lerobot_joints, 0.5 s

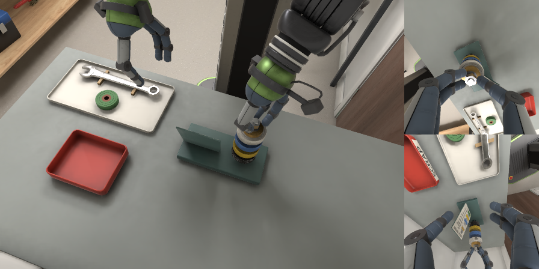R joints 17 -3 114 8 -69 -166, 511 -296 183, 12 26 -96, -91 42 0, 66, tips 0 -42 145, 12 41 147, -12 41 147. L joints -28 27 74 12 -62 162, 615 -82 167, 0 0 -100, 72 -69 0, 18, tips 0 17 144, 12 -17 145, -12 -17 145. Torso joints 803. Base. Camera 922 -186 596, -53 1 -85, -7 100 5
{"right_j1.pos": 17.0, "right_j2.pos": -2.7, "right_j3.pos": 114.0, "right_j4.pos": 8.1, "right_j5.pos": -69.1, "right_j6.pos": -165.8, "right_grip.pos": 52, "right_thumb_x.pos": 0.0, "right_thumb_y.pos": -42.1, "right_thumb_z.pos": 145.4, "right_index_x.pos": 11.5, "right_index_y.pos": 40.5, "right_index_z.pos": 146.7, "right_middle_x.pos": -11.5, "right_middle_y.pos": 40.5, "right_middle_z.pos": 146.7, "left_j1.pos": -27.7, "left_j2.pos": 26.5, "left_j3.pos": 73.9, "left_j4.pos": 11.8, "left_j5.pos": -62.2, "left_j6.pos": 162.0, "left_grip.pos": 14, "left_thumb_x.pos": 0.0, "left_thumb_y.pos": 17.4, "left_thumb_z.pos": 144.0, "left_index_x.pos": 11.5, "left_index_y.pos": -17.4, "left_index_z.pos": 145.1, "left_middle_x.pos": -11.5, "left_middle_y.pos": -17.4, "left_middle_z.pos": 145.3, "t1.pos": 803.1, "forward.pos": 0.0, "left.pos": 0.0, "turn_left.pos": 0.0}

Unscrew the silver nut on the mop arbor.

{"right_j1.pos": 17.1, "right_j2.pos": -2.7, "right_j3.pos": 114.0, "right_j4.pos": 8.1, "right_j5.pos": -69.1, "right_j6.pos": -165.8, "right_grip.pos": 52, "right_thumb_x.pos": 0.0, "right_thumb_y.pos": -42.4, "right_thumb_z.pos": 145.4, "right_index_x.pos": 11.5, "right_index_y.pos": 40.6, "right_index_z.pos": 146.4, "right_middle_x.pos": -11.5, "right_middle_y.pos": 40.6, "right_middle_z.pos": 146.4, "left_j1.pos": -23.3, "left_j2.pos": 40.2, "left_j3.pos": 50.8, "left_j4.pos": 39.7, "left_j5.pos": -93.9, "left_j6.pos": 87.0, "left_grip.pos": 21, "left_thumb_x.pos": 0.0, "left_thumb_y.pos": 21.7, "left_thumb_z.pos": 145.0, "left_index_x.pos": 11.5, "left_index_y.pos": -20.7, "left_index_z.pos": 146.4, "left_middle_x.pos": -11.5, "left_middle_y.pos": -20.7, "left_middle_z.pos": 146.4, "t1.pos": 803.1, "forward.pos": -0.1, "left.pos": -0.1, "turn_left.pos": 0.0}
